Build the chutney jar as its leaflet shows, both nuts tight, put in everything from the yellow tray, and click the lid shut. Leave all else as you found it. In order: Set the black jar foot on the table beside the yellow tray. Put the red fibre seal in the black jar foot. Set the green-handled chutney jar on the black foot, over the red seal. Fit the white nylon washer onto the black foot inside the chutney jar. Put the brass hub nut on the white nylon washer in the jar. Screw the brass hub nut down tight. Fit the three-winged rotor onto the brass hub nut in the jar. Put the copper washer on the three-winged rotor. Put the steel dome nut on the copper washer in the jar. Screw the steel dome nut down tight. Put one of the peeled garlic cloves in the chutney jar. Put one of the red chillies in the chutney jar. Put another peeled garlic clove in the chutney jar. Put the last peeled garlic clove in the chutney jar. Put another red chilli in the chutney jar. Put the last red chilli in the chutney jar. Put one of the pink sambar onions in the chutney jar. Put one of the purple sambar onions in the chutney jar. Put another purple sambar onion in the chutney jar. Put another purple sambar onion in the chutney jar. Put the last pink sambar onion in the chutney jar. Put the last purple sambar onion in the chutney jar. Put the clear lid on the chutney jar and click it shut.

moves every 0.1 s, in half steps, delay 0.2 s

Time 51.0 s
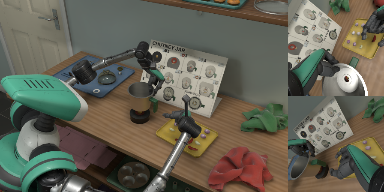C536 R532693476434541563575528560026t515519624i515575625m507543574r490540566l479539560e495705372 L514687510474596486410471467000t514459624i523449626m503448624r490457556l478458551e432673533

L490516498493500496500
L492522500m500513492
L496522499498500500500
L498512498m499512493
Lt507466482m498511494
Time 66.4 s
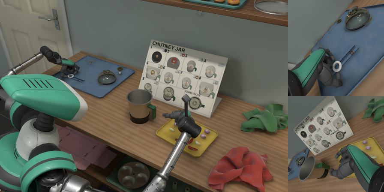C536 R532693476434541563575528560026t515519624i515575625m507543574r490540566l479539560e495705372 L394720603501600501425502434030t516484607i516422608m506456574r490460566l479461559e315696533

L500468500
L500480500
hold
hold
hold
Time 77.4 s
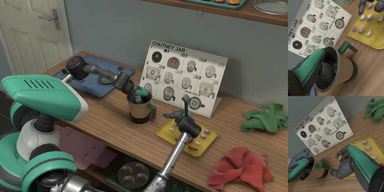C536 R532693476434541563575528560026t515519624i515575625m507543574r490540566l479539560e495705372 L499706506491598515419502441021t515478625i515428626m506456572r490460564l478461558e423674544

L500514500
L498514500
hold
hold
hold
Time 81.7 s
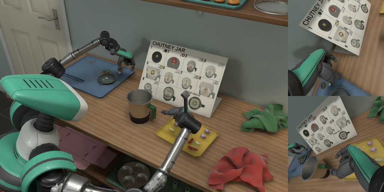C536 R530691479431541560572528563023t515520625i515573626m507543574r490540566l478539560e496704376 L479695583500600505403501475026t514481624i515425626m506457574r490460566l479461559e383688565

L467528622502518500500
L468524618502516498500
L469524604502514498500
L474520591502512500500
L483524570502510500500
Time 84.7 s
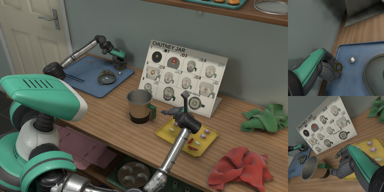C536 R530691479431541560572528563023t515520625i515573626m507543574r490540566l478539560e496704376 L468717623501600506401502485017t515477624i515432625m506457574r490460565l479461559e384694566

Lm500500497r500500497
L500498502
L500494502m500500497r500499498l500499499
L500488500
L500484500
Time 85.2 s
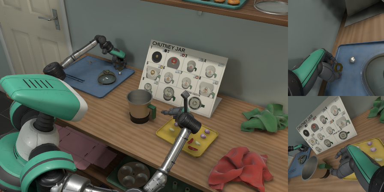C536 R530692479431541560572528563023t515520625i515573626m507543574r490540566l478539560e496704376 L468717624501600506401502485017t515477624i515433625m506457570r490460561l479461556e384694566

L498486500
L498488500
hold
hold
hold
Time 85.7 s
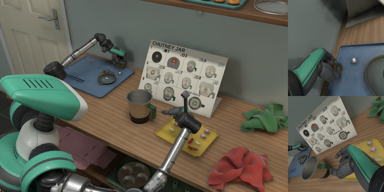C536 R530691479431541560572528563023t515520625i515573626m507543574r490540566l478539560e496704376 L468714624501600506401502485017t515477624i515433625m506457568r490459561l478460555e385693566

R488508510 L503482488500496500500
R475518521 L508464473500492500500
R465526529 L517458440500484500500
R460528534 L527462406500474500500
R463526531 L531464386500468500500
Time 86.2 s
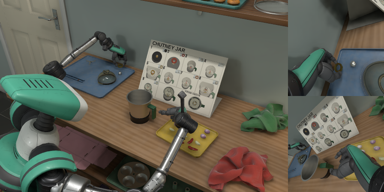C536 R526695484431541560572528563023t515520625i515573626m507543574r490540566l478539560e496706376 L470708617501600506402502479017t515477624i515433625m506457568r490459561l478460555e382692566

R470518526 L532462380500466500500e488484499
R475516521 L533462378500466500500
R478512518t500504500i500496500 L533460378498466500500
R487504512t500510500i500491500 L535458379498466500500
R495502503t500503499i500497499 L535460379498464502500
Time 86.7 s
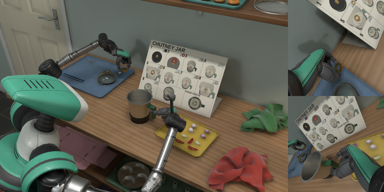C536 R518700491431541560572528563022t515521625i515573626m507543574r490540566l478539560e496709376 L478698585500600507414503450017t515477624i515433625m506457568r490459561l478460555e381688566

Rt500508498i500493498m500500499r500500498l501500499 L535460379500464502500e573458477
Rt500504500i500495500m499500500r500500499l501500500 L535460379500464502500e578454470
Rt500502501i500498501 L535460379500464500500e587452460
Rt500499500i500501500 L535464379500464502500e586440445
Rt501505498i501495498m500501498r500500499l500500498 L535460379500466502500e573420430
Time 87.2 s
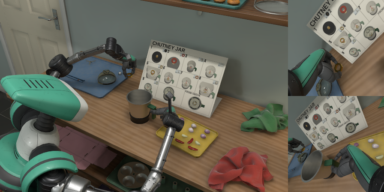C536 R517701491431541560572528563011t515528625i515565626m506543574r490540565l479539560e496709376 L487688552498600505435503424017t515477624i515433625m506457568r490459561l478460555e401678559

Rt501511496i501490496m501500497r500500497 L535460379500466500500e570418415
Rt501511497i501489497m500500497l501500497 L532458380500466500500e566426404
Rt501512497i501488497m500500497r500500497 L532464384500466500500e562436393
Rm500500497r500500497l501501497 L529486396500470500500e548452400
Rt502512497m500500497 L523514415500478500500e536472422
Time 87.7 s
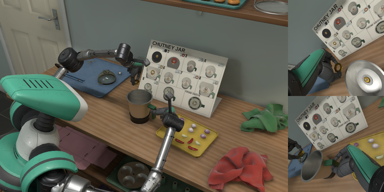C536 R517701491431541560572528563009t515530623i515564624m506543571r490540563l479539557e496709376 L496678522495600504460502408017t515477624i515433625m506457568r490459561l478460555e416661541

Rm500500497r500500497l500500498 L513534452498488498500e520494465
Rm500500497l500500498 L504542482498496498500e508508500
Rm500500497r500501497l500500498 L498530498
hold
Rm500501497l500501498
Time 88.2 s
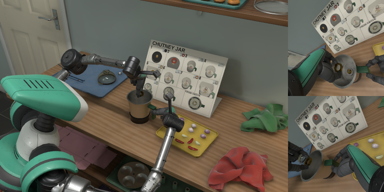C536 R517701491431541560572528563009t515530624i515563625m506544566r490540558l479540553e496709376 L500685507496600503474502404017t515477624i515433625m506457568r490459561l478460555e425655526

hold
Rr499501499 L500502502500500502500
L500520500501500504500
L501540496503500507500
Rr500502499l500501500 L501554496
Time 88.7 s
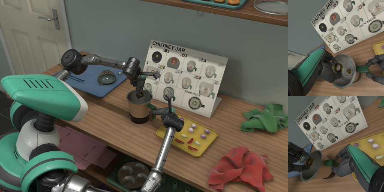C536 R517701491431541560572528563009t515530624i515563625m506545563r490542557l479541551e496709376 L500687507494600503474502404017t515477624i515433625m506457568r490459561l478460555e425656526

L500560498501500504500
L498560500e505518513
L498556500e504514511
L498540500
L498526500
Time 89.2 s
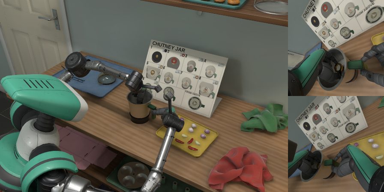C536 R517701491431541560572528563009t515530624i515563625m506545563r490543556l478542551e496709376 L500702506491599504474502404017t515477624i515433625m506457568r490459561l478460555e428661529

L498516500
L498514500
L500508500
L500502500t499496499l501500499
hold
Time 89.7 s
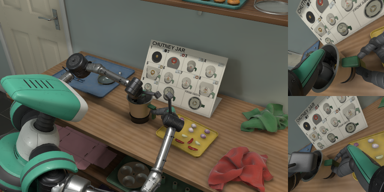C536 R517701491431541560572528563009t515530624i515563625m506545563r490543556l478542551e496709376 L500707506491599504474502404017t514477624i515433625m506457568r490459561l478460555e428663530

hold
L500502500
L500504500
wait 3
L498502500500516498500t501491499i502508499m500499499r500499499
L498502500500534498500t501490499i502508498m500499498r500499498l500499498
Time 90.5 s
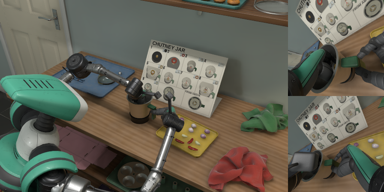C536 R517701491431541560572528563009t515530624i515563625m506545563r490543556l478542551e496709376 L500708506491599504474502404018t513477624i515433625m506457568r490459561l479460555e428663530

L498502500500552500500m500500497r499500497
L498502498498568500500t501491499i501509498m500500497r499499497l500499498e459502546
L498502498498576500500l500499498
L498502498500578500500
L498502498500578500500m500499499r500499499e454524553
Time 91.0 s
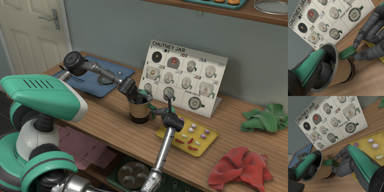C536 R517701491431540560572528563009t515530624i515563625m506545563r490543556l478542551e496709376 L500708506494600508435502424017t514476624i515432625m507456564r490458557l478459552e420664541

L498502498498576500500
L498502498498576500500
L496504499498578500500e460538542
L496504499498578500500
L496502499498578500500
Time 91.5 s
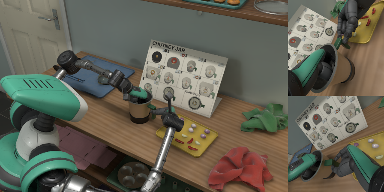C536 R517701491431541560572528563009t515530624i515563625m506545563r490543556l478542551e496709376 L500708506500599510401502484017t514476624i515432626m507455563r490457556l478458551e409672553

L498504500498578500500e484536519
L498504500498576500500
L496502499498576500500
L498502500498578500500
L498504500498578500500
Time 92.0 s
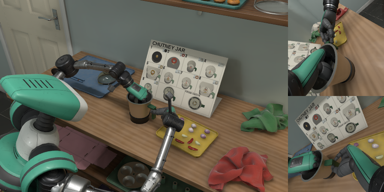C536 R517701491431541560572528563009t515530624i515563625m506545563r490543556l478542551e496709376 L499708506507599508415502553017t514476624i515432626m507455563r490457556l478458551e406682558

L498502502498578500500
L498502502500578500500e544516479
L498502502500576500500
L500502502500576502500
L500502502500576502500
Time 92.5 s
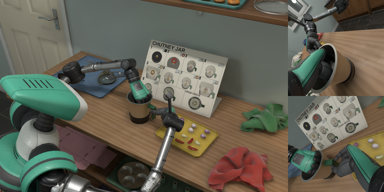C536 R517701491431541560572528563009t515530624i515563625m506545563r490543556l478542551e496709376 L499708506511599502471502596017t514476624i515432626m507455563r490457556l478458551e417688553

L500502502500562500500
L500502500500544500500t501493499i501507499e534494468
L500500500500524500500t500498500i500502500
Lt500501500i500499500
Lt499501500i500499500
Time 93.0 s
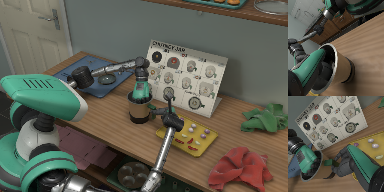C536 R517701491431541560572528563009t515530624i515563625m506545563r490543556l478542551e496709376 L499708506510599496524502597018t515476625i515432626m507455563r490457556l478458551e428688545

Lt499502500i500498500
L498498500t499502500i500498500
Lt500503500i500497500
Li500496500m500501502r500501502l500501501
Lt501500500i500498500m500501505r500502503l501502503
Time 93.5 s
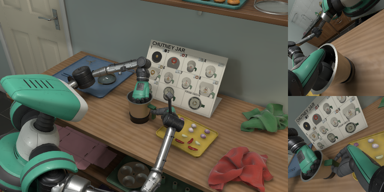C536 R517701491431541560572528563009t515530624i515563625m506545563r490543556l478542551e496709376 L499708506510599496526502597023t514480625i515429626m507455563r490457556l478458551e428688545

Lm500500506r500503504l500502505
L500500502499500494500m500500506r500501506l500501505
L498500502499500487500m500500505l500500503
Lm500501504r500500504
L498498500500498498500m500500502l501500502
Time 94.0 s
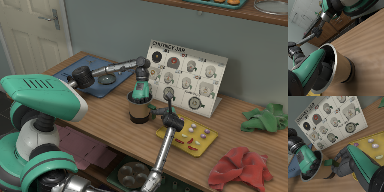C536 R517701491431540560572528563009t515530624i515563625m506545563r490543556l478542551e496709376 L499708506514599495526501597023t515480625i515426626m507456571r490459563l478460557e426688546

L500494498500482500500m500500502r500500502
L500490498500460500500r500500501
L498492498500436500500e449492538
L498496498500416498500e435484543
L498500498500408498500
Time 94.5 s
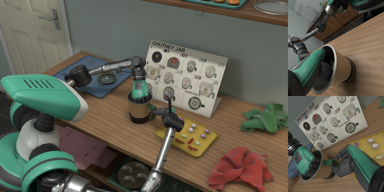C536 R517701491431540560572528563009t515530624i515563625m506545563r490543556l478542551e496709376 L499707506516599500497500600023t515480625i515426626m507456574r490460566l479461559e420688551

L501502496500408500500
L501504496500408500500
L502500498500408498500e466462507
L500498498500408498500
L500498498500406500500
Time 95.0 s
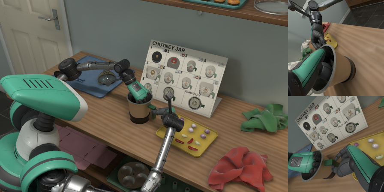C536 R517701491431540560572528563009t515530624i515563625m506545563r490543556l478542551e496709376 L499707506510599512422500563023t515480625i515426626m507456574r490460566l479461559e407681558

L502500498502406500500e516450473
L504500501502406500500
L504498501502406498500e539450453
L502498502502408500500
L502498502504408501500
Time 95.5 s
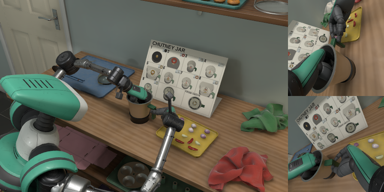C536 R517701491431541560572528563009t515530624i515563625m506545563r490543556l478542551e496709376 L499707506499599515401501489023t515480625i515426626m507456574r490460566l479461559e409671552

L502500502504406501500e558472433
L502500502502406500500
L500502502502410502500t500496500i500505500e554488432
L500506500502426502500t500498499i500504499
L500506500503446503500t501493499i501507499m500500499r500500499
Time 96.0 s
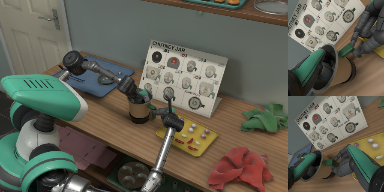C536 R517701491431541560572528563009t515530624i515563625m506545563r490543556l478542551e496709376 L500708507488599507450500413023t515480625i515428626m507456574r490460566l479461559e425663534

L498506502502470502500t501490498i501509498m500500497r500500497l500500498
Lt501489498i501509498
Lt501488498i501509498m500500497r500500497l501500497
Li501510497m500500497r500500497
L500500500500502500500t501487497i501511497m500500497l501499498
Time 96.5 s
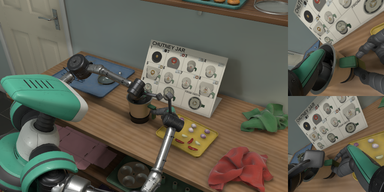C536 R517701491431541560572528563009t515530624i515563625m506545563r490543556l478542551e496709376 L499709506486599505474501403017t515477624i516433625m507456572r490460563l479460557e429663529

L500500500500516500500m500500497r500500497l500500498
L498500500500534500500m500500497l500500498
L498500500500554500500m500500497r500499497l500500498e470494534
L498500498500568500500
L497500497500574500500m500500497r500499498l500499498
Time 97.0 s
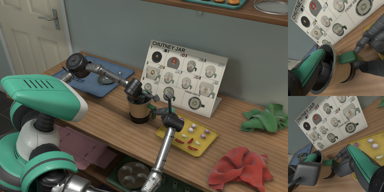C536 R517701491431540560572528563009t515530624i515563625m506545563r490543556l478542551e496709376 L500709506487599508452501412017t515476624i515433625m507456566r490460559l479460553e426663533

L497500497498576500500e451510555
L497500497498576500500
L497500497498576500500i502513497m500499499r499499499l500499499
L496500499498576500500
L496500499498578500500e457536546
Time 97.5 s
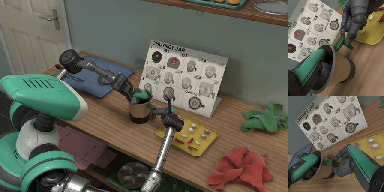C536 R517701491431541560572528563009t515530624i515563625m506545563r490543556l478542551e496709376 L499709506494599515410501457017t516476624i515432625m507456563r490459557l478459551e416665544

L496500499498578500500
L496500499498576500500
L498500500498576500500e478534524
L498500500498576500500t499488498i502513497r500499499
L496498499498576500500
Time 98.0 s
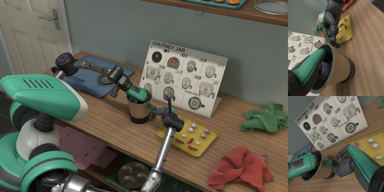C536 R517701491431541560572528563009t515530624i515563625m506545563r490543556l478542551e496709376 L499709506505599515404501527017t516476624i515432625m507455563r490458556l478458551e407675555

L496498501498576500500
L498498502498576500500
L500498502500576500500e531524490
L500498502500576500500
L498498502500576500500
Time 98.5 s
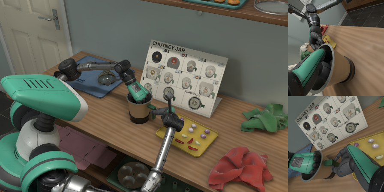C536 R517701491431541560572528563009t515530624i515563625m506545563r490543556l478542551e496709376 L499709506514599507451501587017t515476624i515432625m507455563r490457556l478458551e410685557

L498498502500576500500
L500498502500574500500e555502463
L500496500500560500500
L500496500500544500500t500491498i502510498
L498496500500524500500t500497499i501503499
